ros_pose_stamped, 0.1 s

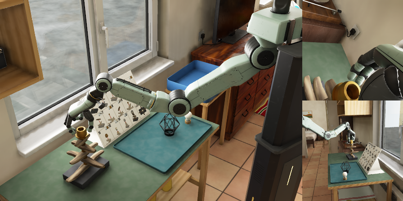R 468 668 268, 1 -1 -100, 45 89 0, 55, tips 19 19 149, 31 93 150, 8 93 150, -13 49 79. Base. Camera -765 1050 1196, 72 -45 -53, -53 -85 0
pose: {position: {x: 0.4681, y: 0.6679, z: 0.2676}, orientation: {x: 0.230, y: 0.973, z: -0.003, w: 0.003}}
gripper: {position: 0.0547}
thumb: {thumb_x: 0.0192, thumb_y: 0.0191, thumb_z: 0.1485}
index: {index_x: 0.0310, index_y: 0.0927, index_z: 0.1496}
middle: {middle_x: 0.0083, middle_y: 0.0931, middle_z: 0.1501}
ring: {ring_x: -0.0133, ring_y: 0.0486, ring_z: 0.0792}
base: {forward: 0.0000, left: 0.0000, turn_left: 0.000}

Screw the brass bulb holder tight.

pose: {position: {x: 0.4689, y: 0.6688, z: 0.2674}, orientation: {x: 0.079, y: 0.997, z: 0.001, w: 0.001}}
thumb: {thumb_x: 0.0192, thumb_y: 0.0191, thumb_z: 0.1486}
index: {index_x: 0.0310, index_y: 0.0928, index_z: 0.1496}
middle: {middle_x: 0.0083, middle_y: 0.0930, middle_z: 0.1501}
ring: {ring_x: -0.0134, ring_y: 0.0490, ring_z: 0.0796}
